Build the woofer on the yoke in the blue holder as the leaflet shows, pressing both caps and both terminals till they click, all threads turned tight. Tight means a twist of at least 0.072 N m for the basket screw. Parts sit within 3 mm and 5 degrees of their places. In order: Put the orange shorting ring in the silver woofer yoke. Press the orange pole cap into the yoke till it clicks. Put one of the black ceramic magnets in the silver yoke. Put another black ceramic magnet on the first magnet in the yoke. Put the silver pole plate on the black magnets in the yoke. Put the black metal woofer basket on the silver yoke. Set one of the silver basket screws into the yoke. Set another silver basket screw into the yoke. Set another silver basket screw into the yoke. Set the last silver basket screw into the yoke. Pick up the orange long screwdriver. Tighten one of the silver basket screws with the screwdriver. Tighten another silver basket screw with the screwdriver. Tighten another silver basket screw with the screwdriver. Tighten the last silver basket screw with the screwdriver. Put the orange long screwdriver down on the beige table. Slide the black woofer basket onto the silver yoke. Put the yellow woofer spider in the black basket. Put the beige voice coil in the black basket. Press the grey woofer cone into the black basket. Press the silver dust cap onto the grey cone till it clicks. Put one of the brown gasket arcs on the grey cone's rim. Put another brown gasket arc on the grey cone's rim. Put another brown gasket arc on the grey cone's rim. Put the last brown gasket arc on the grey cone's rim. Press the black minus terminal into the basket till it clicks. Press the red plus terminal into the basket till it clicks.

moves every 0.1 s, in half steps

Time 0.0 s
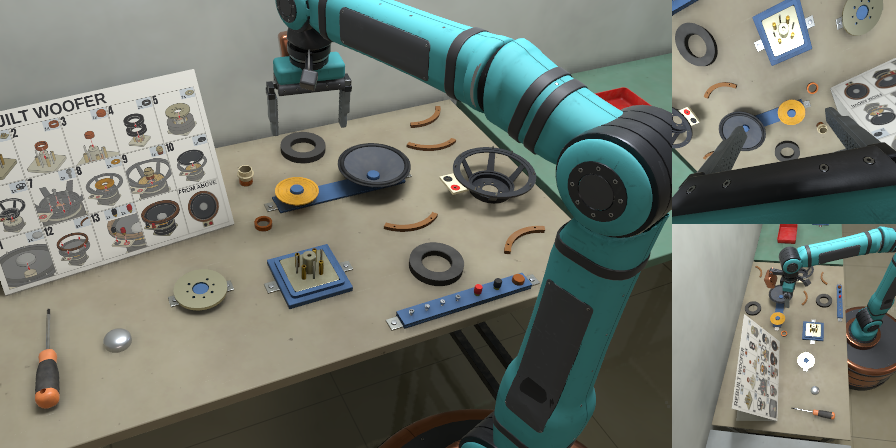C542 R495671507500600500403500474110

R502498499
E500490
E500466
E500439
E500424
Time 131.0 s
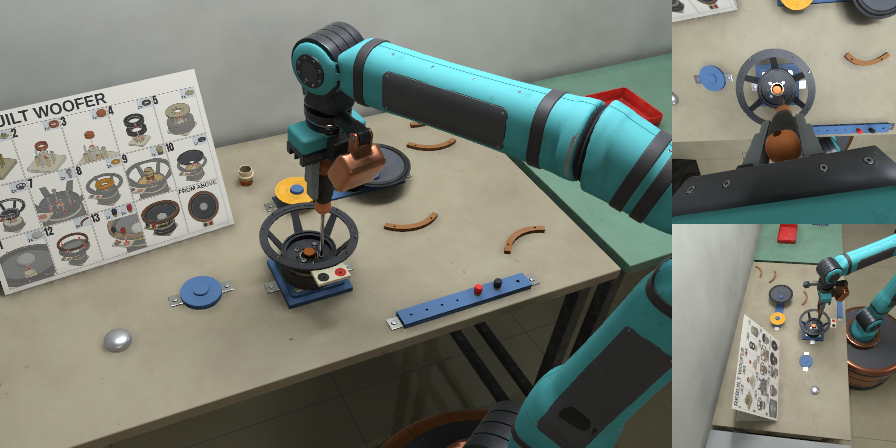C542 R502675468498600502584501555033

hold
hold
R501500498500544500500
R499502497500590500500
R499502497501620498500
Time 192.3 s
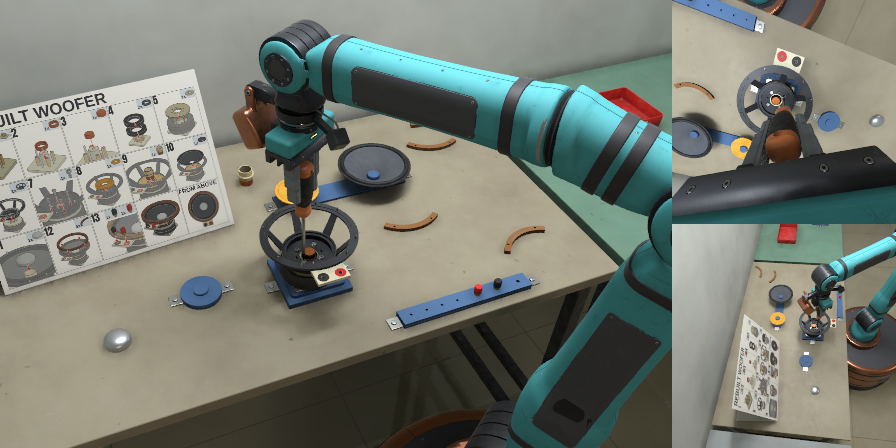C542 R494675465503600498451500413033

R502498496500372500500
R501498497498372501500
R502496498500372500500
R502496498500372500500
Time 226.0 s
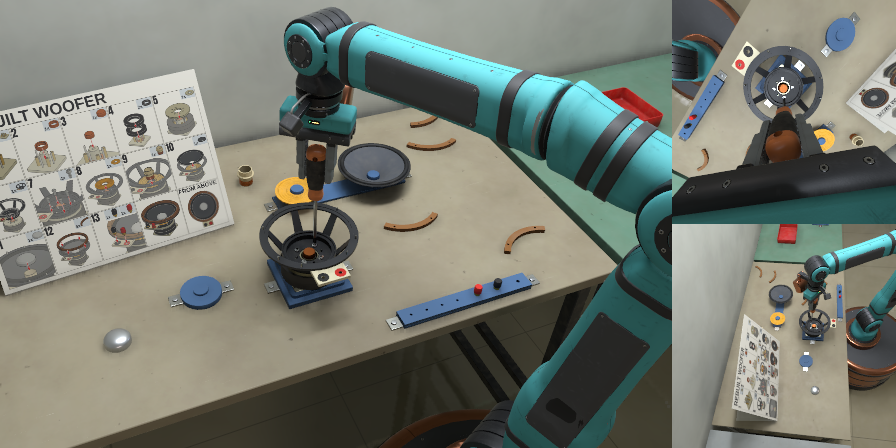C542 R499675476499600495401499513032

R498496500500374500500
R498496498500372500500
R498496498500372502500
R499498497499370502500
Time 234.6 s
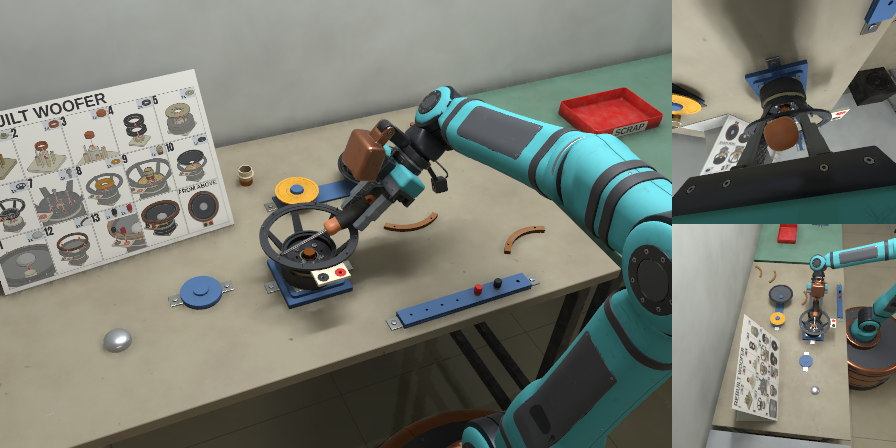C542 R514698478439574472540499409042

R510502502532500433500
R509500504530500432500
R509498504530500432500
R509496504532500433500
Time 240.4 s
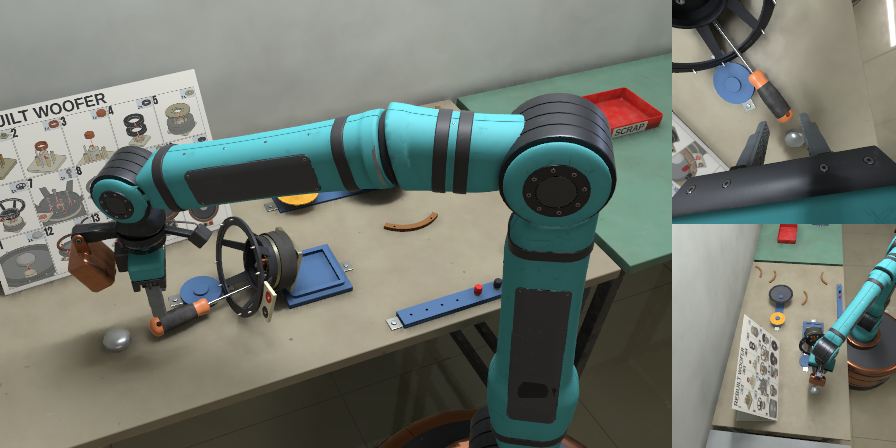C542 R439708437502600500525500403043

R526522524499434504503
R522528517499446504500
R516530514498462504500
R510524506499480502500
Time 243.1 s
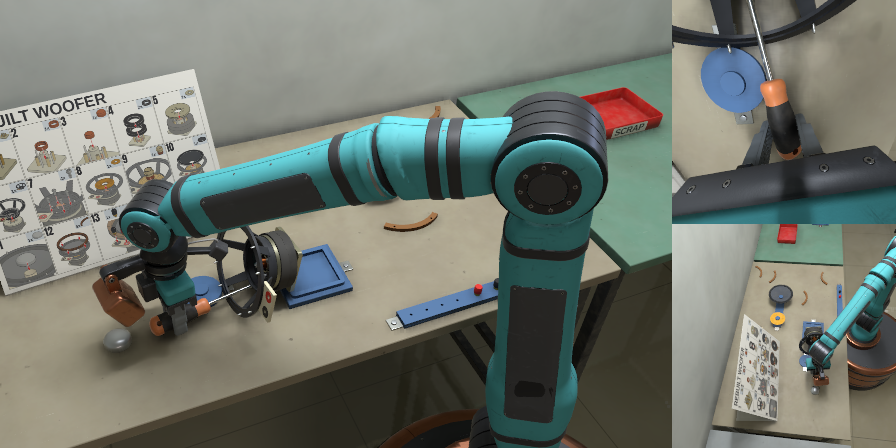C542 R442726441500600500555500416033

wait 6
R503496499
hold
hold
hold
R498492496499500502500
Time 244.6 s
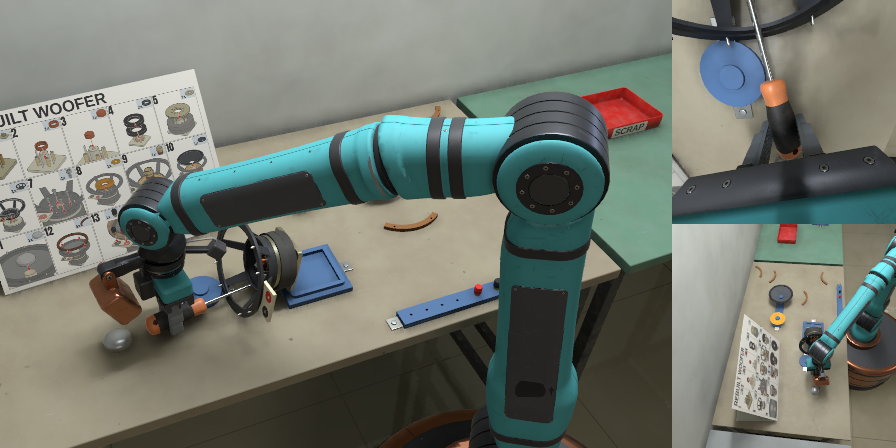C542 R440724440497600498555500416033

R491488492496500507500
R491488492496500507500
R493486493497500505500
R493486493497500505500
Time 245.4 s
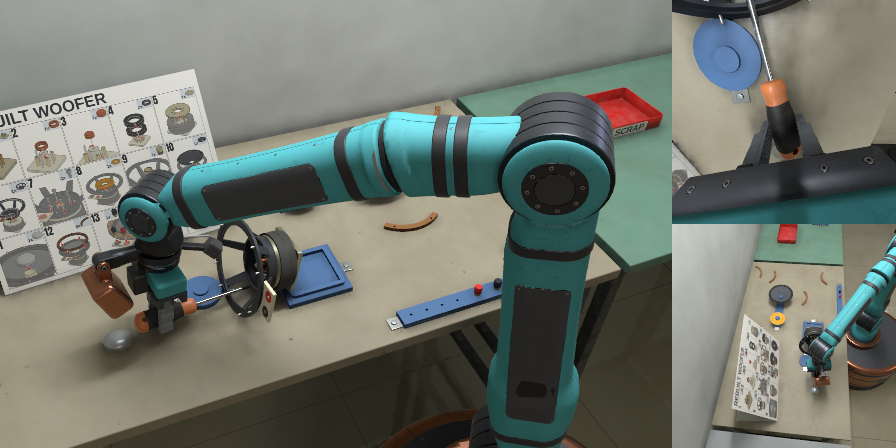C542 R437721438490599493555500416033

hold
hold
R493490493499500502500
R484484485498500503500
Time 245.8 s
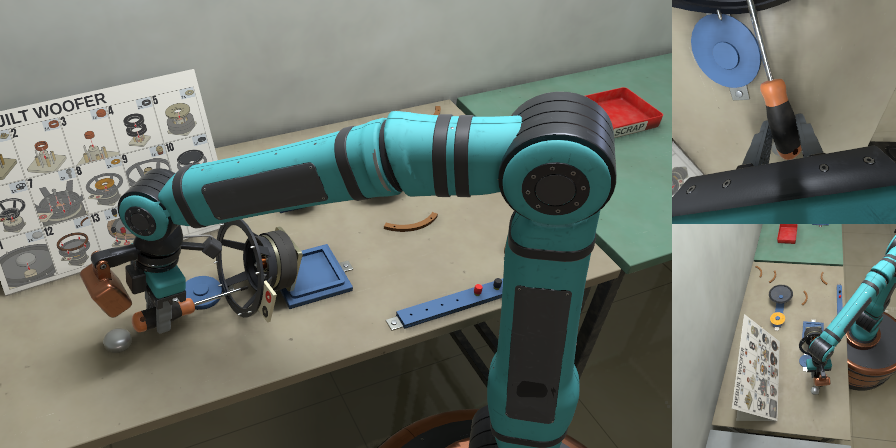C542 R436720437489599492555500416033

R472484477
R463486473
R458488470
R458488470
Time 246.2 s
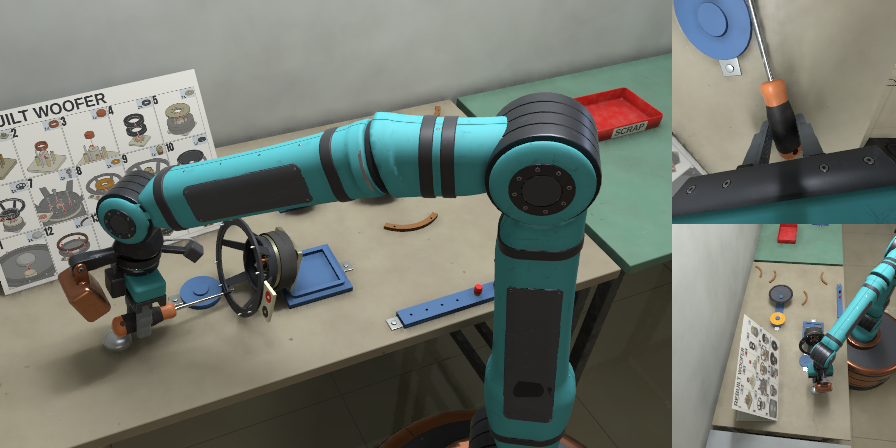C542 R428718432488599492555500416033

R463488473
R471490479
R483494486
hold
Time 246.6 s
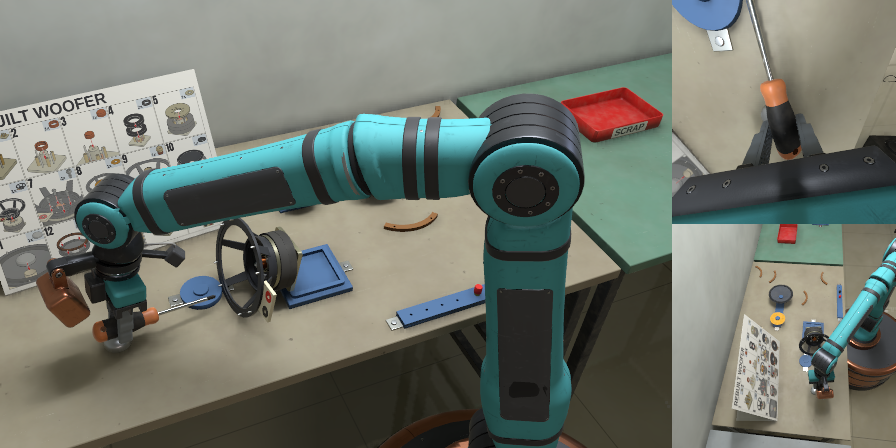C542 R423717429488599492555500416033

hold
R503496499
hold
R503494499
R501482498
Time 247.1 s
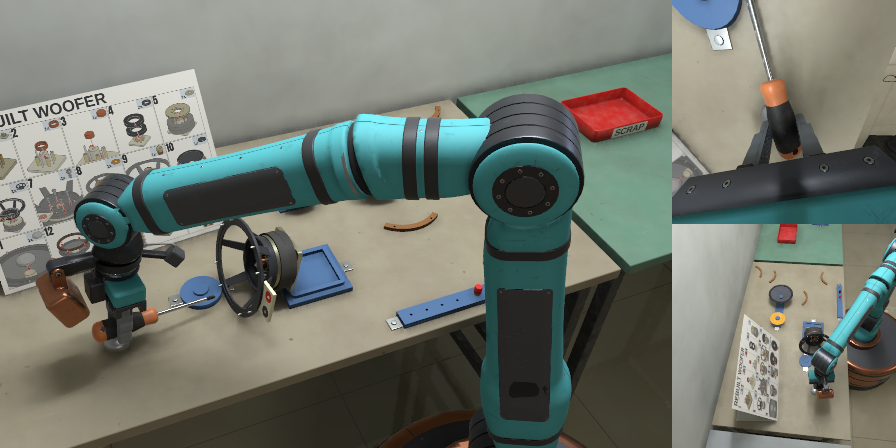C542 R423716429488599492555500416033

R498468496502494501500
R487466484503474499500
R471474471501452498500
R463490463502438497500
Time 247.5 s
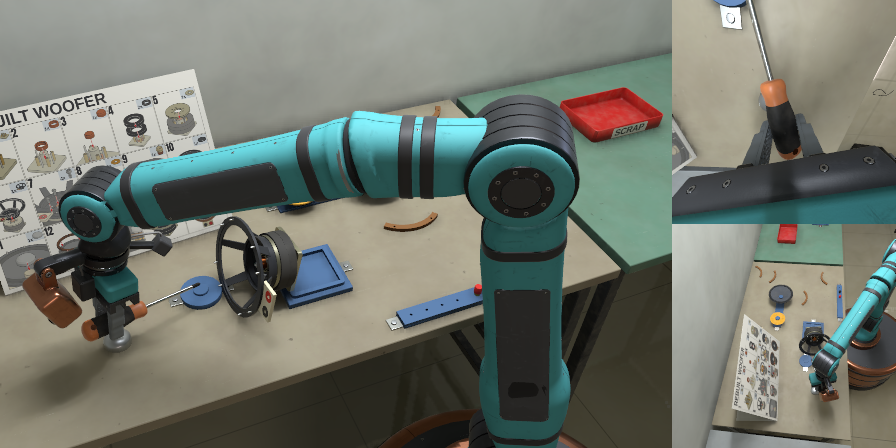C542 R420712425490599491570500429033

R460498461503432497500
R459504461503432497500
R460506462503432498500
R459510463503432498500
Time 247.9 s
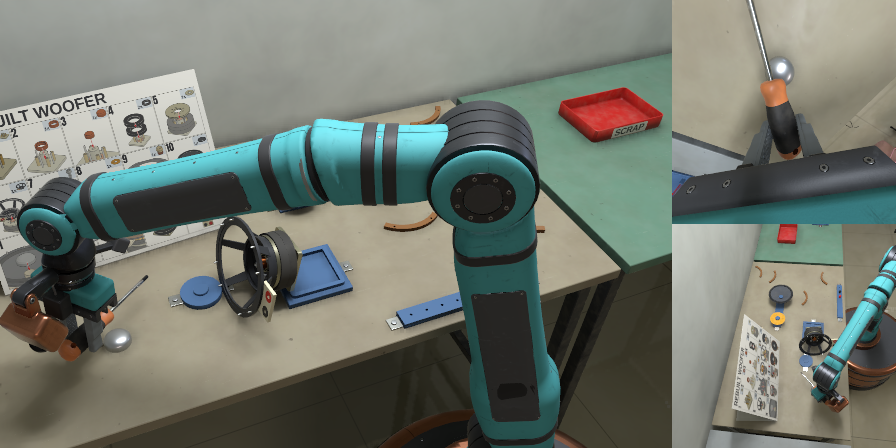C542 R412713418496599490594500466033

R460510463504432498500
R459514462504432501500
R459518463504434501500
R462530464504438502500
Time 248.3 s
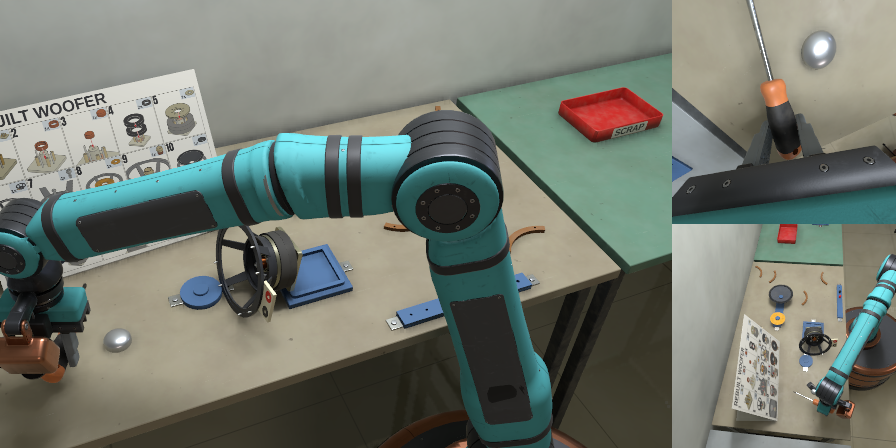C542 R404716412500600492600500509033

R465540468504444500500
R479542479504462501500
R492538490
R501526498
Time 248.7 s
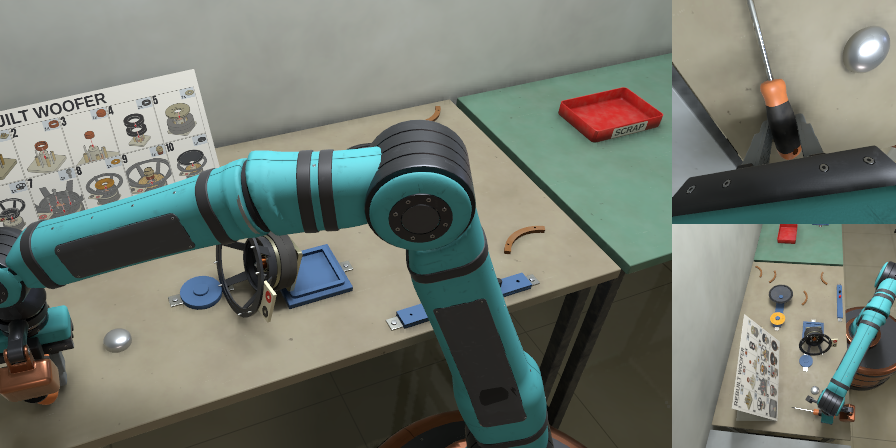C542 R400725408502600494595500531033

R503516499
hold
hold
R503496499
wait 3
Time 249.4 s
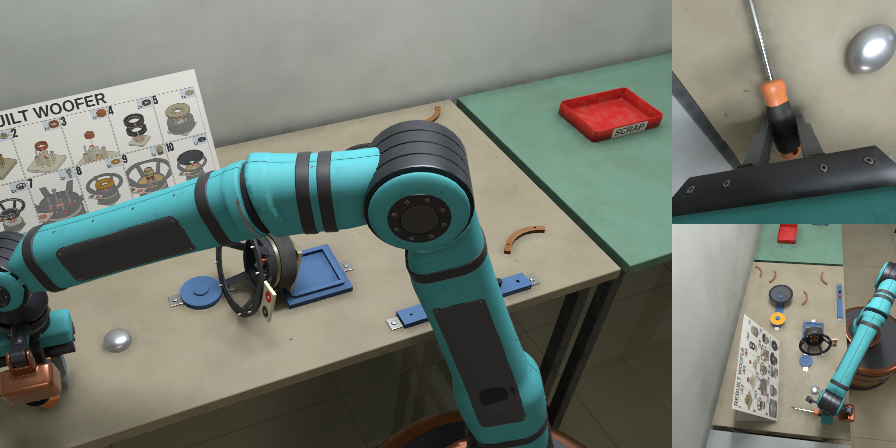C542 R400726408502600494595500530033

R501498498500500500510
R501498498500500500509
hold
R502486501
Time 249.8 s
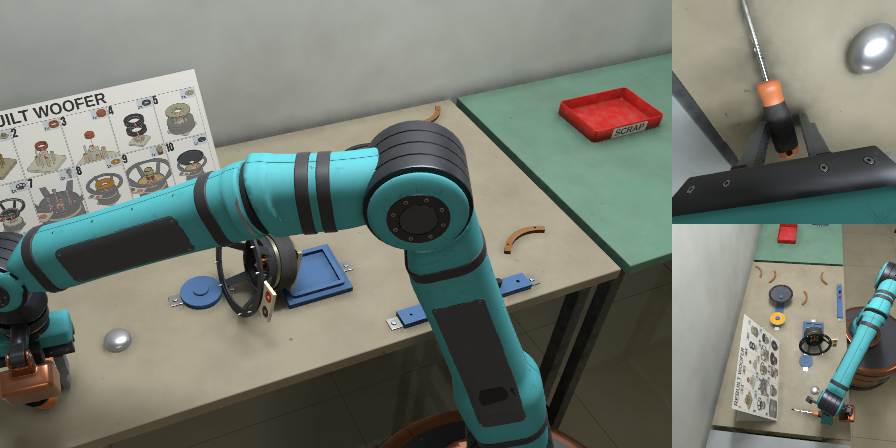C542 R400726408502600494595500530042

R502470501
R505450504500506500500
R508436507502516501500
R515436511504534501500
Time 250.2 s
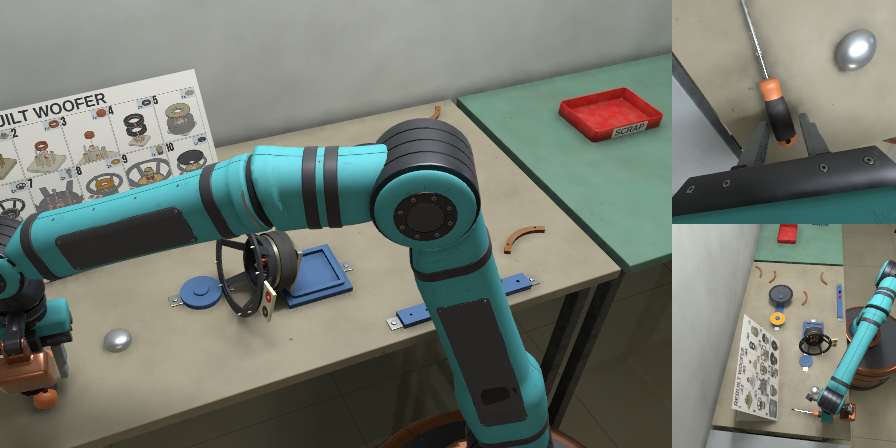C542 R400718409502600494596500527042

R521444514506552502500
R525454516506566501500
R528458517506570503500
R530464518506570504500
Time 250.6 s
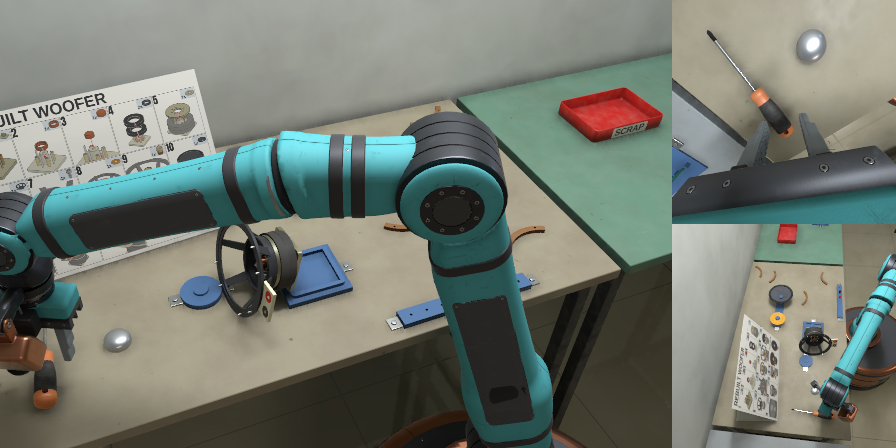C542 R404709412499600497599501489042

R530470521507568505507
R532478522506568507500
R531482523507568508512
R532484525507570510500
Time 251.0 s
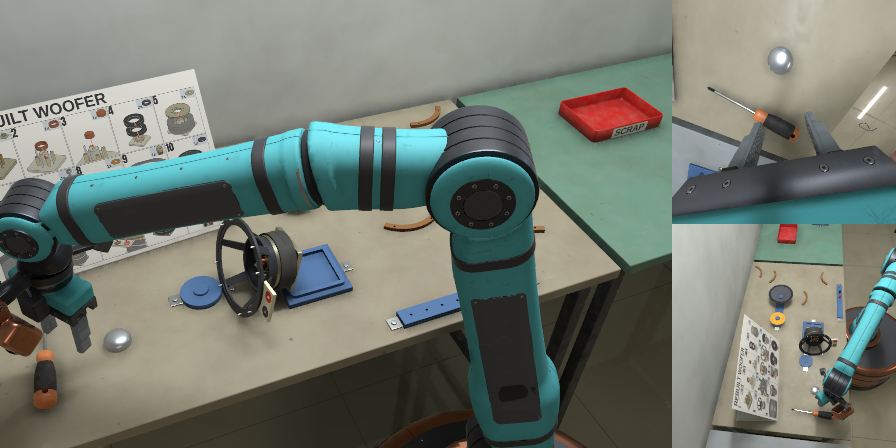C542 R409706416496600501588504452057

R534488524509568511507
R534490527510568510500
R534490525511568508508
R534490528512568507500
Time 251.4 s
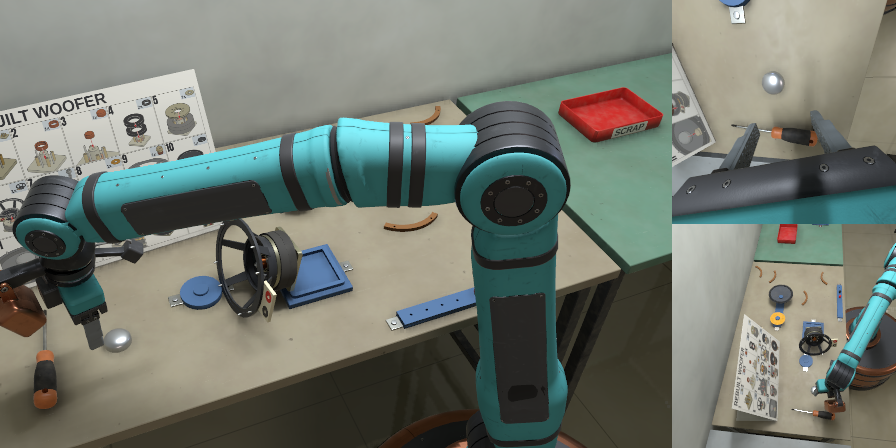C542 R415704421492599511553514416072

R536490525513568506508
R538490527513568504500
R537490526514568503507
R539490528516568502500
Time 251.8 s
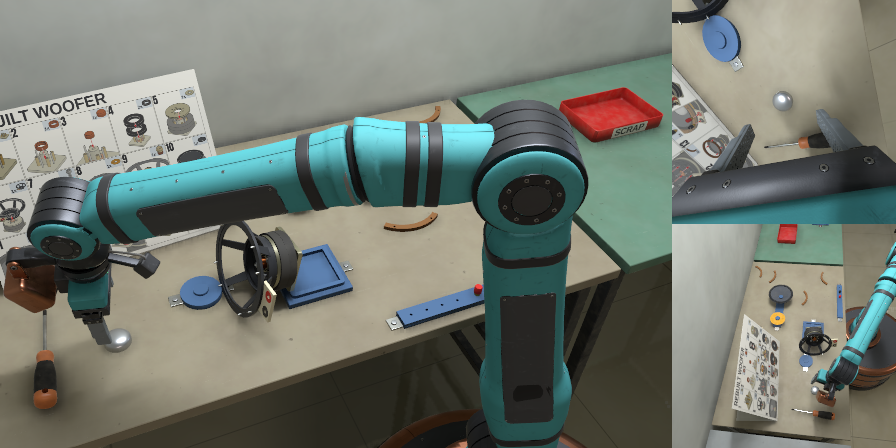C542 R422702427496598522512522403087

R543490529518568500508
R548492533522566496500
R552492535525564493506
R559494539532560489500
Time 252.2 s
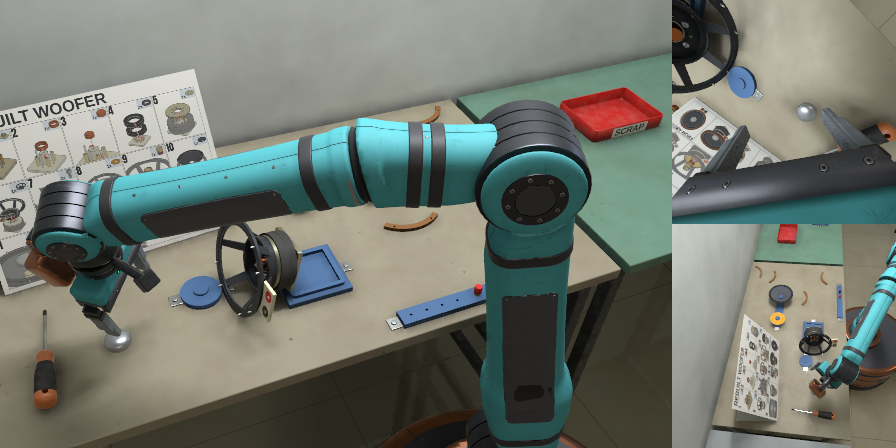C542 R430701433509594533471534411101

R566496542537556484500
R573498547542548477500
R577498549547542470500
R582500552552534463500
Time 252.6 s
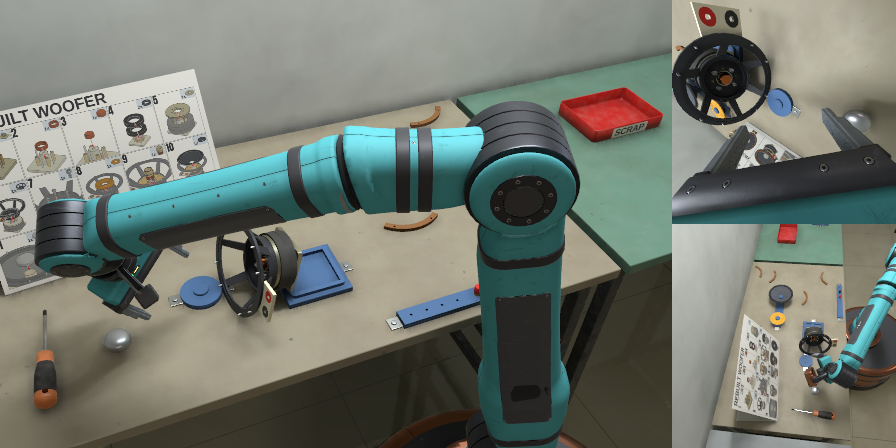C542 R443701441534581549451559436101

R583500550551528459500
R584506549550524454500
R582512546548522452500
R569516538542516457500
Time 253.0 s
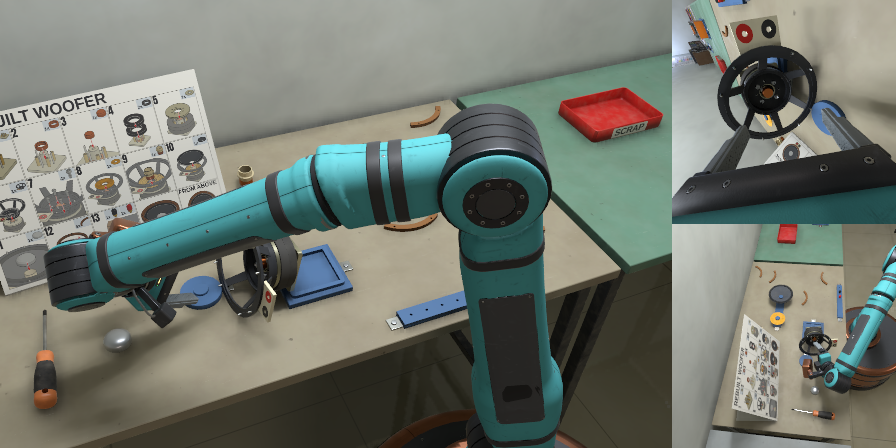C542 R456702450558554561460584463101

R553516528532512464500
R533510514519506477500
hold
hold
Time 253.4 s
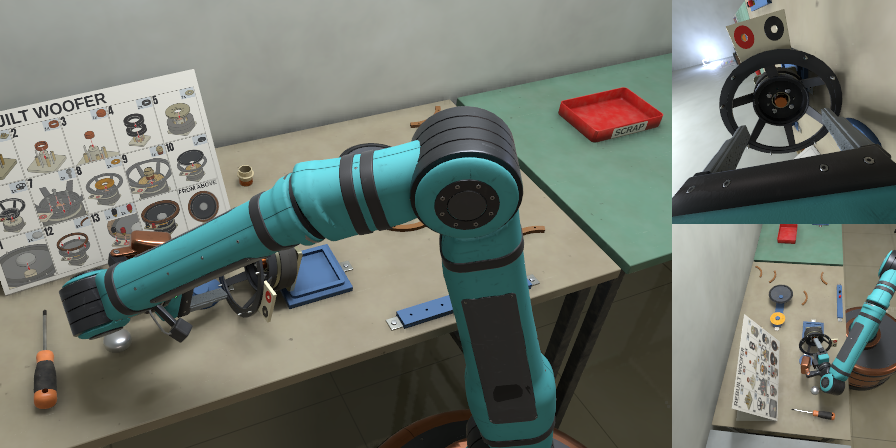C542 R464705455571530564476596482101

R503498500
hold
hold
hold
R508500503502496497497
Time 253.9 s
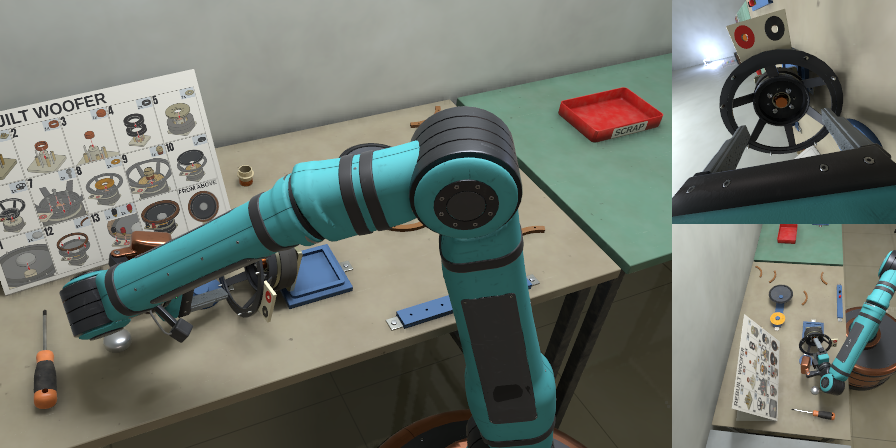C542 R464705455571529565477596482101

R515502507506490492497
R524506511505494494500
R530506514503502497500
R531506516500508497500
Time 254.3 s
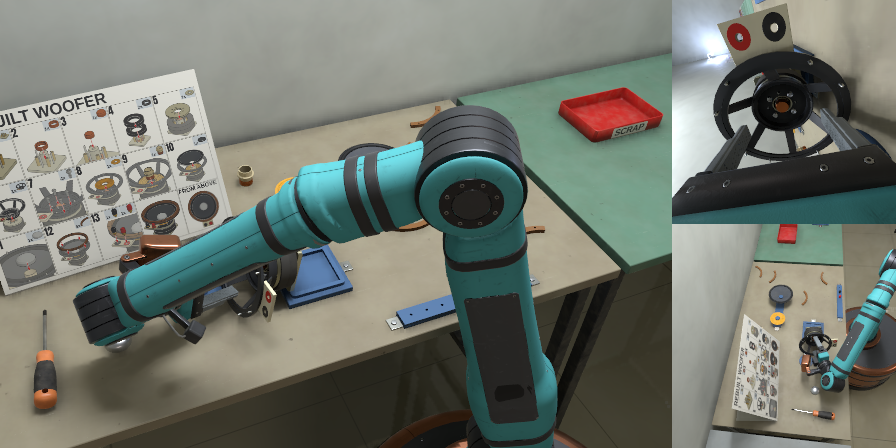C542 R468706457570525567481597484098

R531506516498508499500
R528504513498506499500
R525504511498506499500
R522504511498506499500
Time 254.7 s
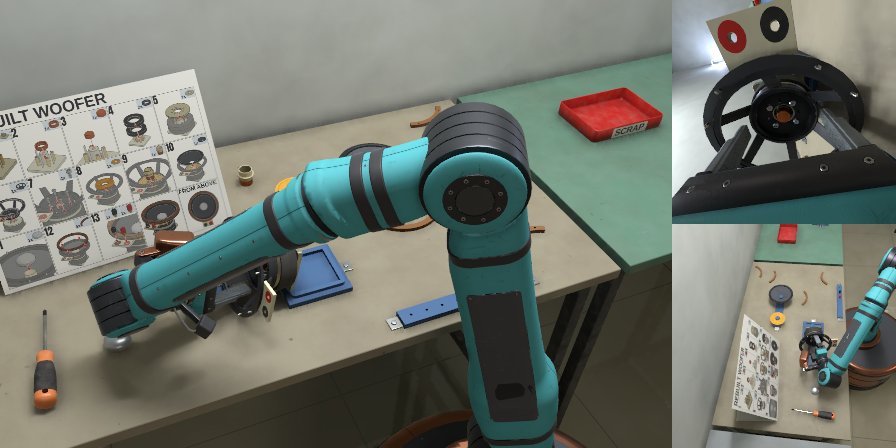C542 R473708460574525563481597484098

R519504508
R518502507500504500500
R516500506
hold
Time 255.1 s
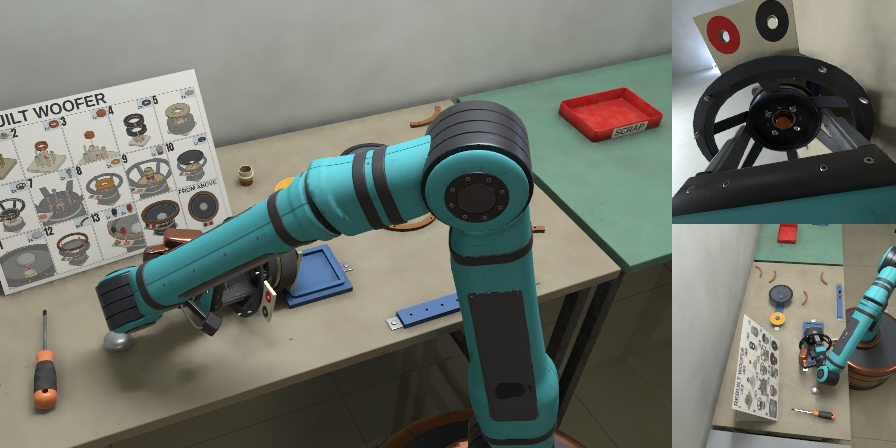C542 R476709461575525561481597484098

hold
hold
R503498500500500500460
R503498500500500500460
R503498500500500500460
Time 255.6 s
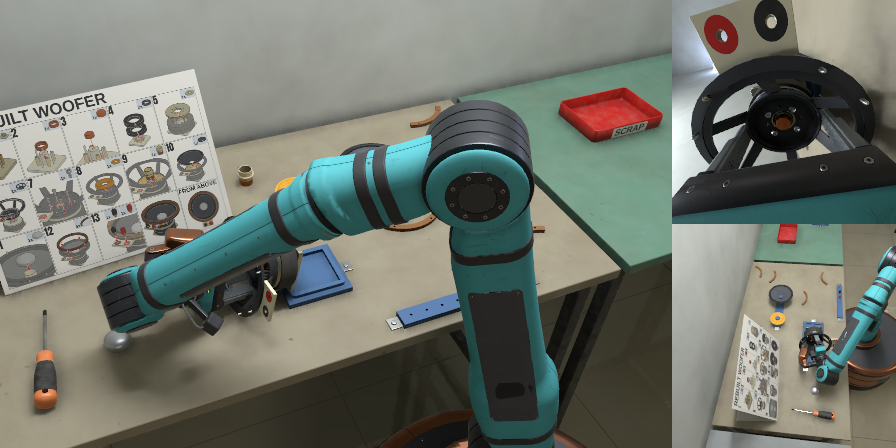C542 R476709462575524561481597484095

R501498498499500502490
R501496498499500502490
R501496498499500502490
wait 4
R506496500498502506500
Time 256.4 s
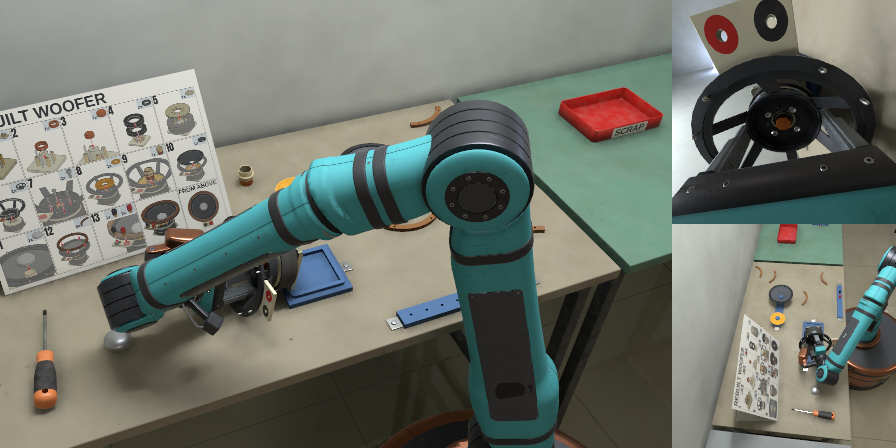C542 R476709462575525561481597484095

R507492501495502512500
R510490503493502518500
R512488504489502520500
R514488505489502522500
